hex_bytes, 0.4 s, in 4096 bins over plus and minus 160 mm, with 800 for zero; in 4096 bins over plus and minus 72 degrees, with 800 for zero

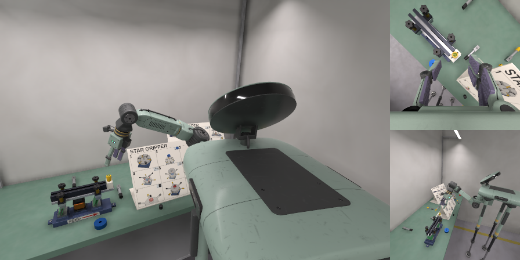R -360 451 852, -39 91 14, 30 -1 95, 60. Base. Camera 1580, 1 33 94, 100 -3 0

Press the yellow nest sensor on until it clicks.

done
